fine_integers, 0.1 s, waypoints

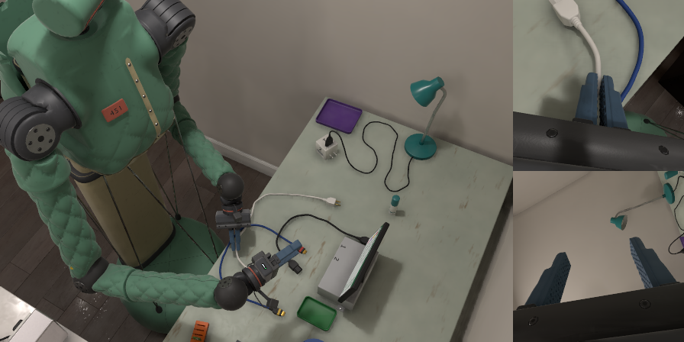R 683 35 323, 27 96 4, -20 10 -97, 69. L 439 36 42, 43 -47 -77, -74 -67 0, 5. Camera 1088 -504 1663, -40 41 -82, 77 63 -6
68342,3470,32337,-14843,3753,-382,6902,43915,3577,4195,24856,-11046,8962,506

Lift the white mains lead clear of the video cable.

68335,3494,32338,-14854,3892,-300,6902,44184,6406,12195,24913,-11008,9118,2
